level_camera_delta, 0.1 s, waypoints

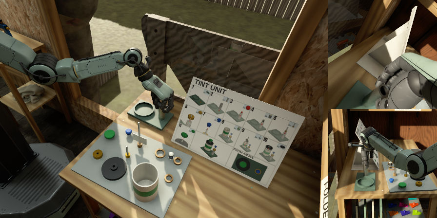R 27 677 706, 3 100 -2, 89 -4 -46, 18, tips 13 35 148, 32 72 150, 7 72 150, -13 50 68. Camera 770, 4 70 71, 100 -5 0

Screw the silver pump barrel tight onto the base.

R501499501500528500484t512526492i497488495m499486493r500502499
